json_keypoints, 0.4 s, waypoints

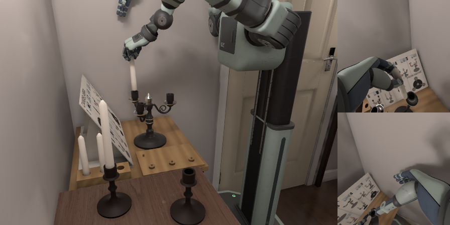R 517 -206 539, 32 33 -89, 20 -94 -28, 81, tips 13 -10 103, 18 89 104, 3 90 105, -11 90 102. L 490 -91 361, 11 -53 -84, -98 -20 0, 11, tips 13 -26 105, 21 -50 106, 5 -50 106, -8 -36 47. Base. Camera 515 883 515, -16 -91 -38, -98 18 -1
{"right": {"points": [479.0, -246.0, 645.3, 507.1, -158.7, 553.1, 527.0, -253.1, 524.6], "thumb": [12.5, -10.4, 103.3], "index": [17.8, 89.0, 104.3], "middle": [3.3, 89.6, 105.3], "ring": [-10.6, 89.9, 102.2]}, "left": {"points": [477.3, -26.8, 461.5, 475.0, -94.0, 360.9, 505.7, -87.7, 360.9], "thumb": [13.3, -26.0, 104.8], "index": [20.6, -49.6, 105.6], "middle": [4.8, -50.3, 106.0], "ring": [-8.1, -35.8, 46.8]}, "base": [0.0, 0.0, 0.000]}

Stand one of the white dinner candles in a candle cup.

{"right": {"points": [478.9, -246.9, 645.3, 506.9, -159.5, 553.0, 526.8, -254.0, 524.6]}, "left": {"points": [473.0, -53.6, 458.3, 474.4, -119.8, 357.7, 494.3, -116.4, 357.7], "thumb": [14.8, -45.3, 98.0], "index": [18.2, -41.6, 102.2], "middle": [4.4, -39.9, 101.4], "ring": [-8.1, -35.3, 47.1]}, "base": [0.1, -0.1, 0.000]}
